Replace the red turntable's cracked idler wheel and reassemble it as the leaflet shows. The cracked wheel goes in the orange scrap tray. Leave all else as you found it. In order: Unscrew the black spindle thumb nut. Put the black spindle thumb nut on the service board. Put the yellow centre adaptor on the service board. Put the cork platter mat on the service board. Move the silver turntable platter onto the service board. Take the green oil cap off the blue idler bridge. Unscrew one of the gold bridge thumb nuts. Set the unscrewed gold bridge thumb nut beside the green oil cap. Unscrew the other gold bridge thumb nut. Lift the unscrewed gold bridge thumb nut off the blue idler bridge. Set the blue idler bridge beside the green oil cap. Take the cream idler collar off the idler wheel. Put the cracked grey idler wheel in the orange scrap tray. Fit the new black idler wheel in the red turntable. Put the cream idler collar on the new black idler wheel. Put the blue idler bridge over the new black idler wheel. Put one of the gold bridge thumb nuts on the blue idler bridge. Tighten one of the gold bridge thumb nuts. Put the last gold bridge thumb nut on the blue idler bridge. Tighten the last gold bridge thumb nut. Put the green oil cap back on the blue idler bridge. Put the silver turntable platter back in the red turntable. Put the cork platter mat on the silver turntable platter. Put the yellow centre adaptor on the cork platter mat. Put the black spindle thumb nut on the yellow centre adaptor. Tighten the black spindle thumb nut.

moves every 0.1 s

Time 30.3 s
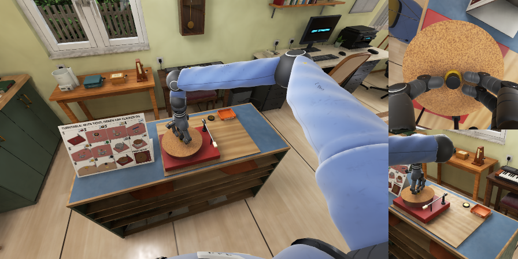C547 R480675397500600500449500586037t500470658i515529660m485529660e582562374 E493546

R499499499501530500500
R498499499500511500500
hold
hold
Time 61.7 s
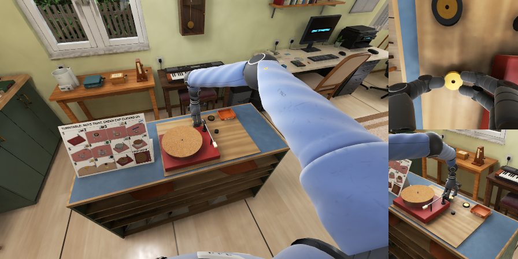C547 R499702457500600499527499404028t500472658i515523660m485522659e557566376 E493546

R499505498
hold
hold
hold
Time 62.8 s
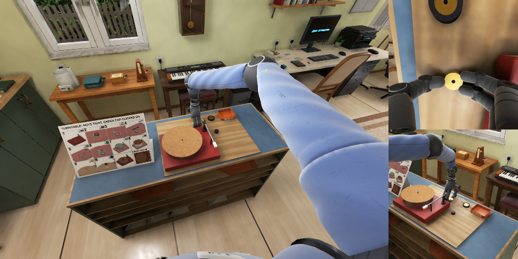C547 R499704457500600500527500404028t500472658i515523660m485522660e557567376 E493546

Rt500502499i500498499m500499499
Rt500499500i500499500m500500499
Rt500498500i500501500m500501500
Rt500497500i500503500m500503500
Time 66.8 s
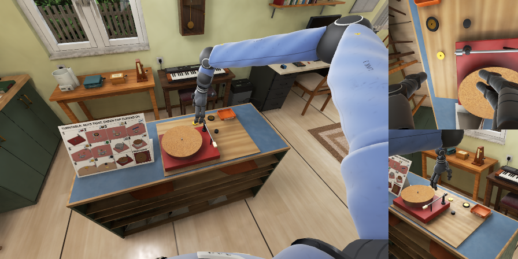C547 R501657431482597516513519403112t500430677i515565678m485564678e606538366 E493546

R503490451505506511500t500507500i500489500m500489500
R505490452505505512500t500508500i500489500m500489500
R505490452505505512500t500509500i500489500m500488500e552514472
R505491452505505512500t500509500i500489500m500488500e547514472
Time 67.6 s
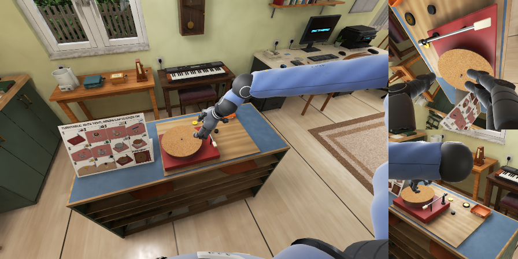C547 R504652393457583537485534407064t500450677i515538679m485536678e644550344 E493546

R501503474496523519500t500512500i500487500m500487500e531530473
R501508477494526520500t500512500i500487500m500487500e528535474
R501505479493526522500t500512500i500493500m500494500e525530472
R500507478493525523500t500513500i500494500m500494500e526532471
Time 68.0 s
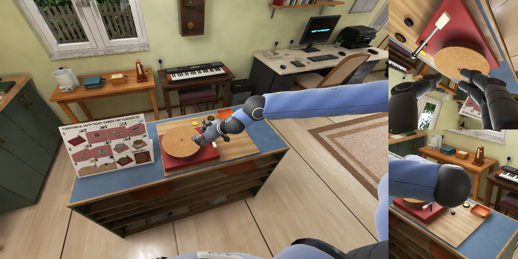C547 R504654383450572548445517418035t500465677i515523679m485522678e654562335 E493546

R500508477493524523500t500513500i500496500
R500508478493523524500t500502499i500497499m500498499
R500510478492521525500t500503498i500495498m500496498
R501510480493519524500t500501500i500499500m500499500
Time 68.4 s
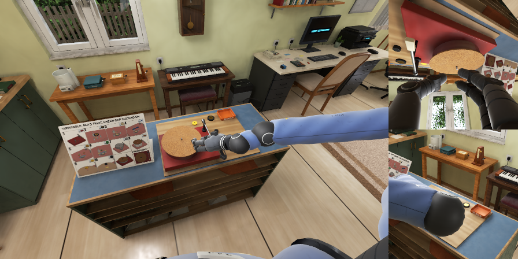C547 R505657375446561558420485441022t500474676i515519678m485518677e662576324 E493546

R500509481493518524500t500505500i500498500m500498500
R499509482493517524500t500507499i500497499m500497499e510538472
R499509483493516524500e506533478
R499510483493515525500t500499501i500501501m500502501e502535480
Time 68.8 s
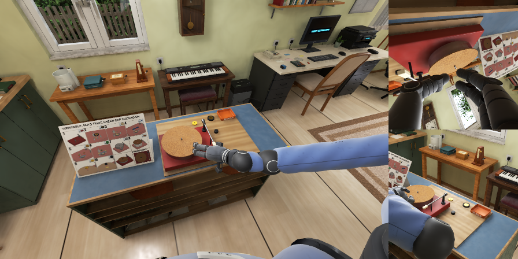C547 R505660368443550565419452466012t500481675i515516677m485515677e665591315 E493546

R498511483493515526500t500499501i500503501e498540481
R497512485494514526500t500499501m500503501
R495514486495514527500
R493515489498514526500
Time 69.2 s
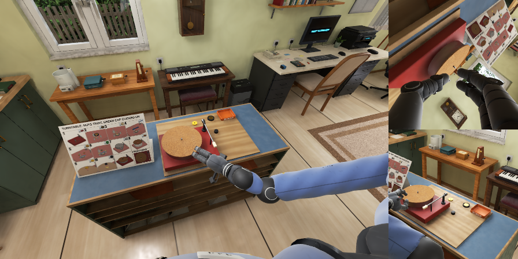C547 R504665362441536573438422489016t500480676i515518678m485518678e662608308 E493546

R491517491500515526500e473563486
R489518493502515526500e467564487
R488520495503514526500e464563485
R487520497504512526500e462559484
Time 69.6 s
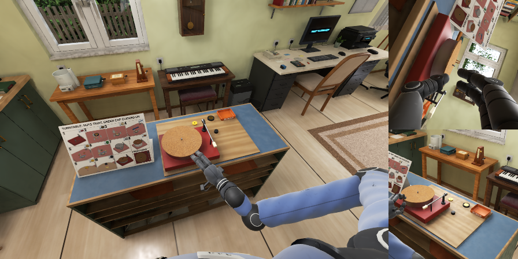C547 R501672360447515584470405499016t500480676i515518678m485518678e650633303 E493546

R486520498504511526500e460555484
R487517501504509522500e464545485
R488512504503506514500e475531487
R490507507502503507500e485519491
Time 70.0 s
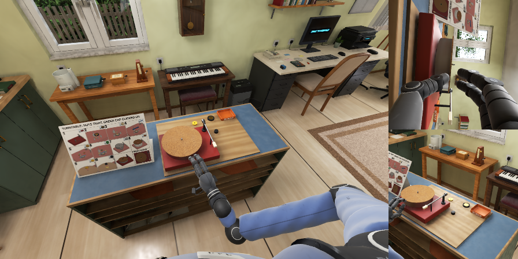C547 R497678362456497590500400496016t500480676i515518678m485518678e637651297 E493546

R492505509e493511493
R493502510e497506494
R494501509e499504494
R495501505e500502495
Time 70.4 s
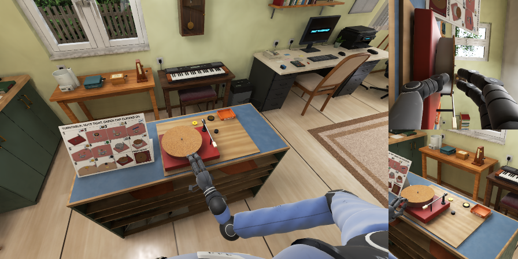C547 R495680366457495590502400495016t500480676i515518678m485518678e634655294 E493546

hold
hold
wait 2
R499498500
R498498502
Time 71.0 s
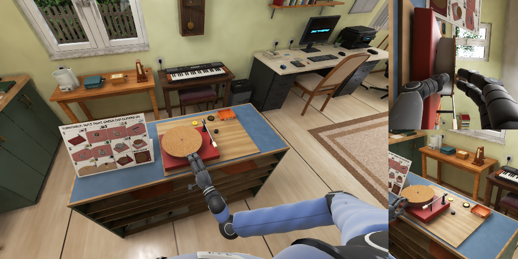C547 R494680367457495590502400495016t500480676i515518678m485518678e634655294 E493546

R497499503
R497499503
R497499503
R497499503
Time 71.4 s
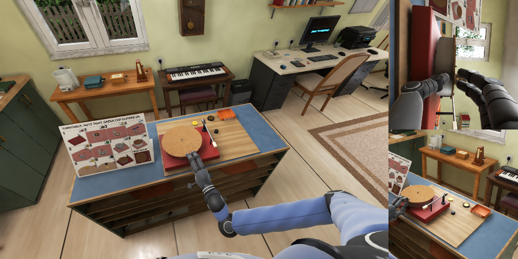C547 R493680368457495590502400496016t500480676i515518678m485518678e634655295 E493546

R499499499
Rt500499501
hold
R499498499
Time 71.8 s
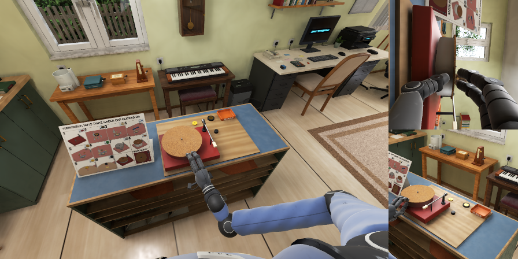C547 R493680368457495590502400496016t500480676i515518678m485518678e634656294 E493546

hold
hold
R499498498
R499497498
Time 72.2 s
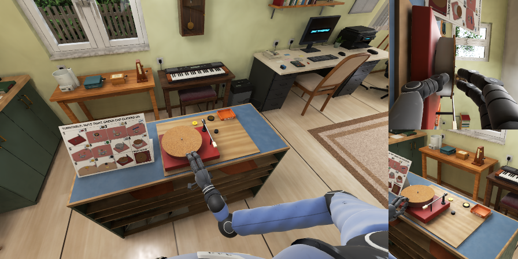C547 R493680368457495590502400496016t500480677i515518678m485518678e634656294 E493546

R500494498
R500490498
R499487498
R499486499
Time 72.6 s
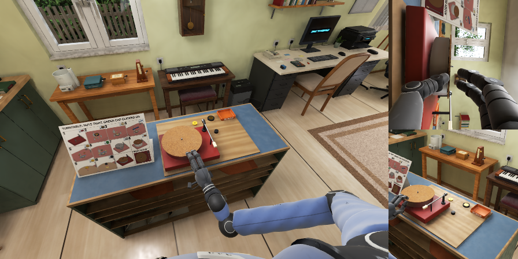C547 R493676368457495590502400496016t500480677i515518678m485518678e634655294 E493546

R499487499
R499488499
R499491500
R498494501
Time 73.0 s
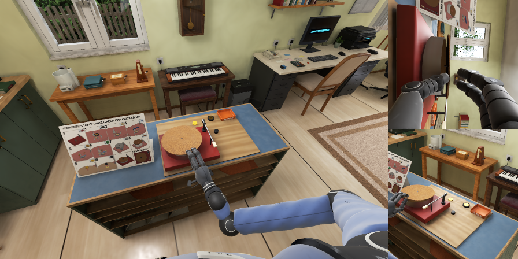C547 R494672368457495590502400496016t500480677i515518678m485518678e635654295 E493546

R497496503t500501500
R496497504e499497506
R496498506e499497507
R496499507e499497506
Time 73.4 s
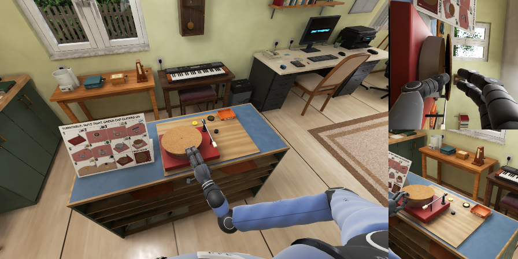C547 R492672371457495590502400495016t500480677i515518678m485518678e634654297 E493546

R495499507e499498505
R495498505e499498505
R497498503
Rt500499500
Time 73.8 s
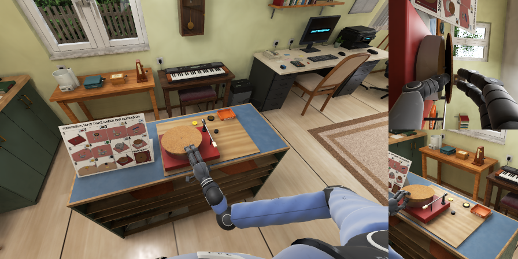C547 R491671373457495590502400495014t500481677i515518678m485518678e633653298 E493546

hold
Rt500498500
Rt500503500i500496500m500496500
Rt500504500i500495500m500495500
Rm500495500
Rt500498500i500495500m500495500
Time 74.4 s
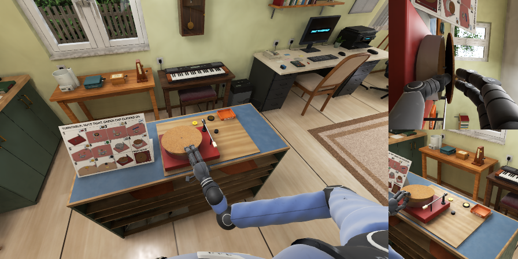C547 R491672373457495590502400496007t500484676i515514678m485514678e633653298 E493546

Ri500495500m500495500
Ri500495500m500495500
Ri500495500m500495500
Rt500507498i500496498m500496498
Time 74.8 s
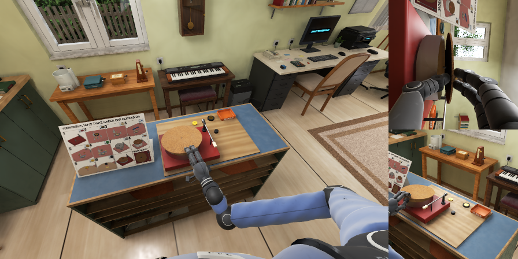C547 R491671373457495590502400495005t500482676i515510678m485509678e633653298 E493546

Rt500517494i500489495m500489495
Rt500526488i500483491m500483491
Rt500526487i500481490m500481490
Ri500480490m500479490
hold
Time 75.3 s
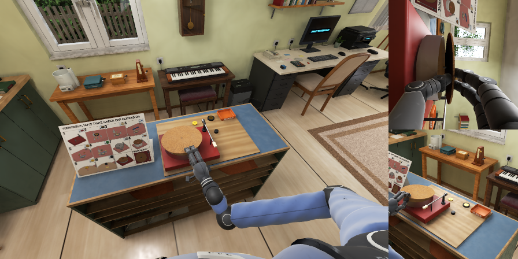C547 R491672373457495590502400496000t500487675i515507677m485507677e633653298 E493546

hold
R499494499
R500489498501500501500
R505484495506500503500
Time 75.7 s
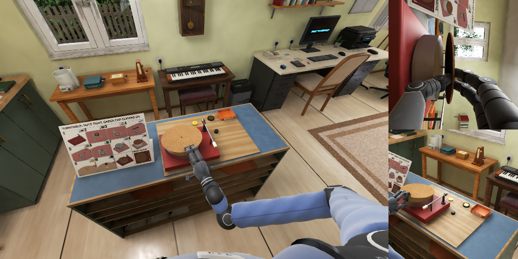C547 R492669372457494590503400494000t500486675i515507677m485507677e634653298 E493546

R513484492510500504500e512500484
R530489494508500503500e527492475
R545495498
R553498500
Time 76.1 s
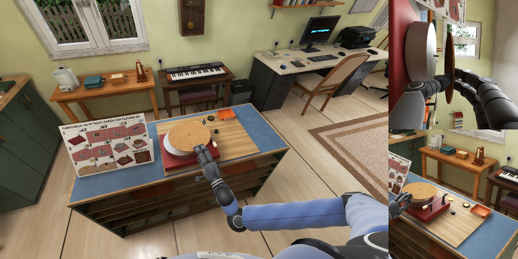C547 R506665371457485589506401486000t500486675i515507677m485507677e643649291 E493546

R554498501e543462487
R553499501e540461487
R552499502e537461486
R552499502e535462485
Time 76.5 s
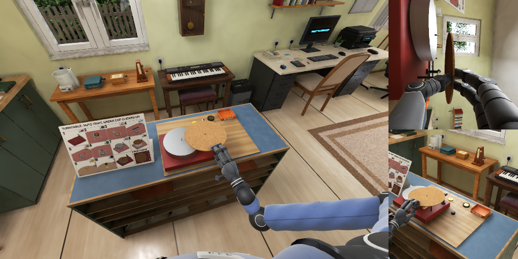C547 R528665372457485589507401486000t500487675i515507677m485507677e660634285 E493546

R552499501e532462485
R553499501e530461485
R553498501e527461484
R552498501e525463484
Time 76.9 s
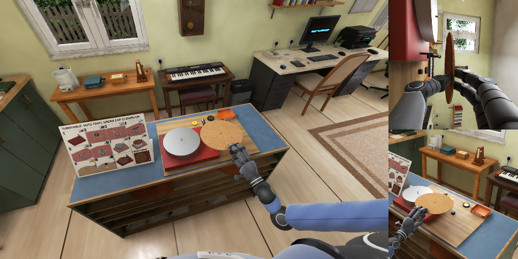C547 R551665372457485589507401486000t500487675i515507677m485507677e672618278 E493546

R552499501e522465485
R552502501e519468486
R551506501e515473487
R539520500499501500500e506489492
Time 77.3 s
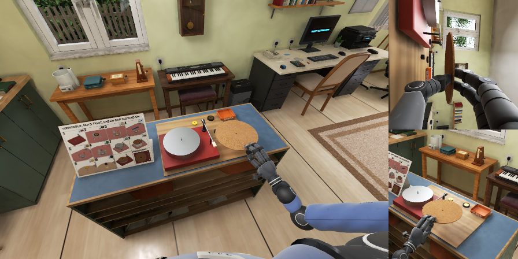C547 R572667373457485589506401486000t500487675i515507677m485507677e680604272 E493546

R527535500
R513546500498501499500
R503551499
R498551499498500499500
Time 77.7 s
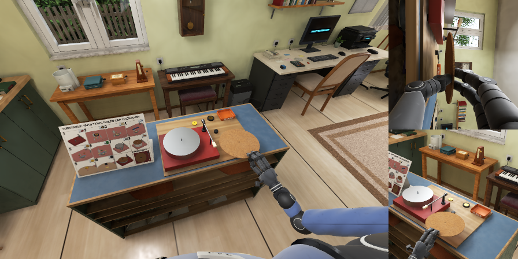C547 R577688373457487589506401488000t500486675i515507677m485507677e677611272 E493546

R498549499498500499500e484531505
R499538499498501499500e487523505
R499523499
R499514499
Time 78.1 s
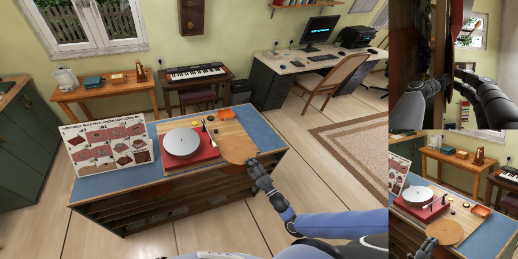C547 R577702373457489589505401490000t500486676i515507677m485506677e671621273 E493546

R499509499
R499504499
hold
hold
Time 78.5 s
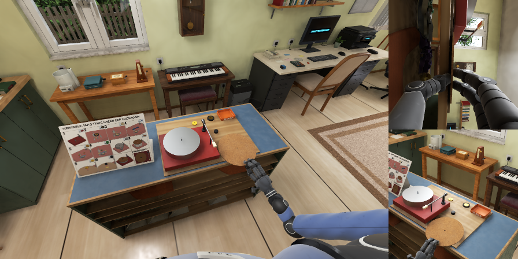C547 R577704373457489590505401490000t500486676i515506677m485507677e670624273 E493546

hold
Rt500513494i500490496m500489495
Rt500501500i500499500m500499500
Rt500499500i500501500m500501500
Rt500498500i500503500m500503500
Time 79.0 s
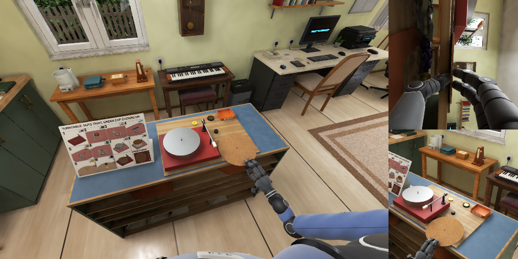C547 R577704373457489590505401490001t500484677i515507677m485508678e670623273 E493546

Rt500497499i500504499m500503499
Rt500492500i500511500m500511500
Rt500494500i500511501m500513500
Rt500498500m500511500
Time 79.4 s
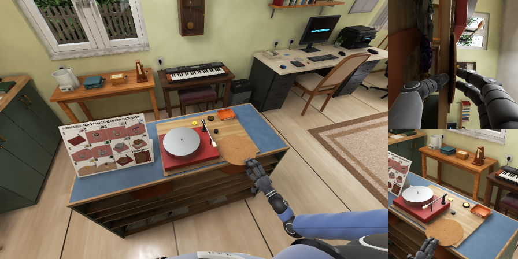C547 R577704373457489590505401491017t500478676i515517677m485517678e670623273 E493546

Rm500504501
Rt500501500
R501499496m500498500
R504499490
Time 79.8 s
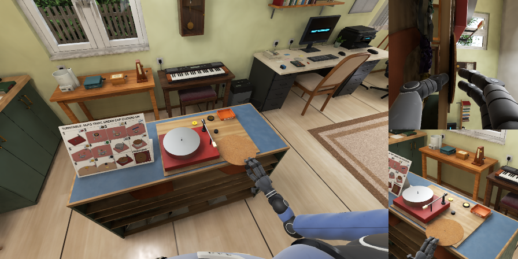C547 R578704373457489590505401491020t500478676i515520678m485522678e670623273 E493546

R504496482499500501500e506497485
R502492476497500502500e509493481
R492484474493500506500
R476474479488500511500
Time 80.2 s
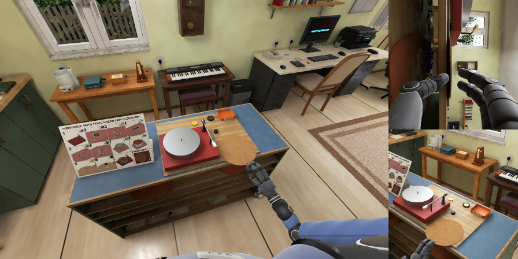C547 R578702364458493590509400496019t500478676i515520678m485521678e674620267 E493546

R464467482485501514500
R461466483484501515500
R459465484483502516500
R458466486483503516500e503493503
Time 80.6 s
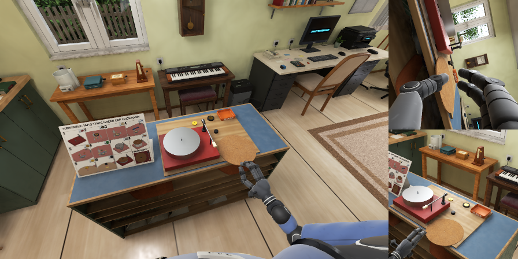C547 R563689358461505592531407518019t500478676i515520678m485520678e677614266 E493546

R455469490484503516500e497503507
R453473496485504517500e491514509
R452478502487505517500e485525511
R450482507488505517500e477534514
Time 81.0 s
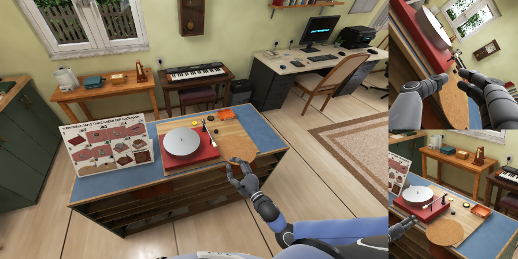C546 R544678356464516592554423535019t500478676i515520678m485520678e673621270 E493546

R449485511488506517500e471539517
R450487513489506517500e466540519
R449487514489507517500e461543520
R450488515489507517500e456543520
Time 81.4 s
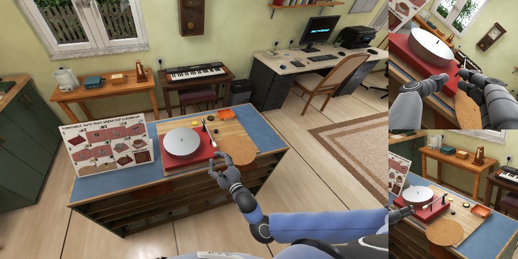C547 R523673362467523592574446540019t500478676i515520678m485520678e658640277 E493546

R450488514489508517500e451544519
R450489514490508516500e446544518
R449488514490508516500e440543518
R449488515490509516500e435541517
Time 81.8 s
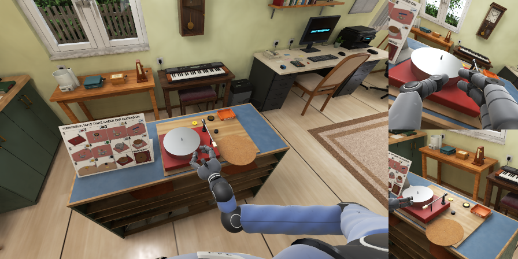C547 R503669369471529591589472537019t500478676i515520678m485520678e635659285 E493546

R453488513491508515500e435540505
R460490510493507513500e440541486
R473493506495505509500e455532479
R488496501498503504500
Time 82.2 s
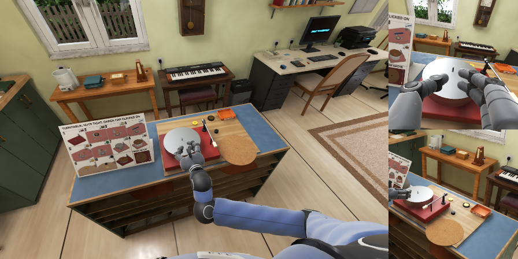C547 R487665374474534590595494530019t500478676i515520678m485520678e610676283 E493546

hold
hold
hold
hold
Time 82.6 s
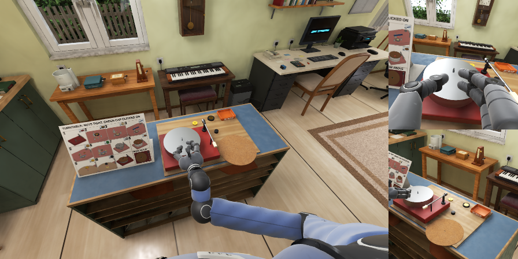C547 R486665374475534591596494529019t500478676i515520678m485520678e608677282 E493546

Rt500499501i500501501m500501501
Rt500485505i500515504m500515504
Rt500453504i500546503m500546503
Rt500429494i500568496m500567496
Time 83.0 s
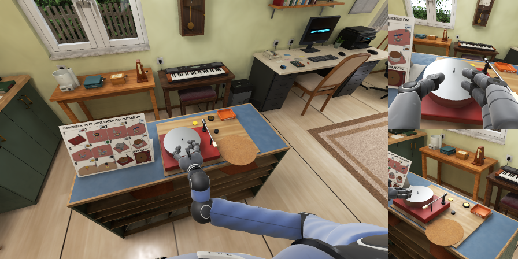C547 R486665374475534591596494529055t500460681i515538682m485538682e608677282 E493546

Rt500428481i500580479m500579479
Rt500449477
Rt500472483i500530483m500531483
hold
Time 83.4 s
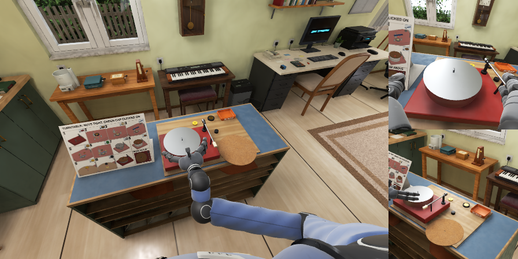C547 R486665374475534591596494529152t500387661i515615663m485615663e608677281 E493546

Rt500495496m500504497
Rt500497497
hold
R498500500t500500499
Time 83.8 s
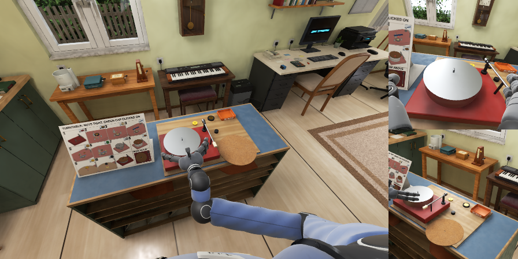C547 R486665374475534591596494529152t500381657i515619660m485619660e608677281 E493546

R498507504502500501500
R497515509505500502500
R497522513508500502500
R496526516509499502500e517490506
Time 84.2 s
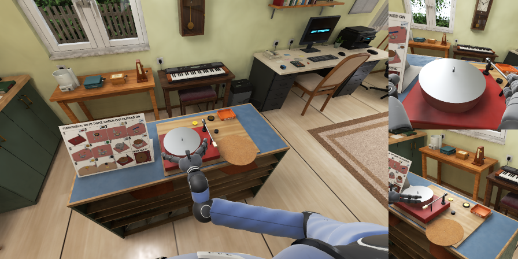C547 R485672379475526593596494528152t500381656i515619660m485619660e611675282 E493546

R496529515509499502500e514491506
R497529513507499502500e509494504
R497528509504499501500e505497501
R497524506e502498501
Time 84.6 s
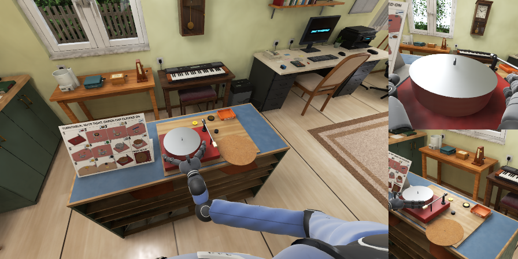C547 R484684385474518595596494528152t500381656i515619660m485619660e614674283 E493546

R497516508e500498504
R496507510500500500500e499497507
R496502510
R497500508
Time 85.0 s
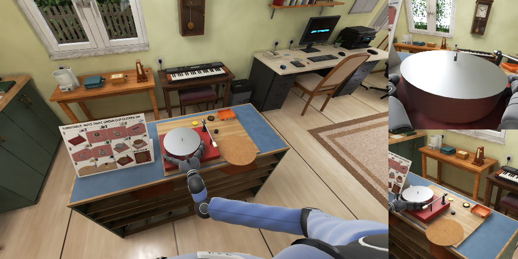C547 R483688388474517595596494528152t500381656i515619660m485619660e613673285 E493546

R498499504
hold
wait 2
R499500499
hold
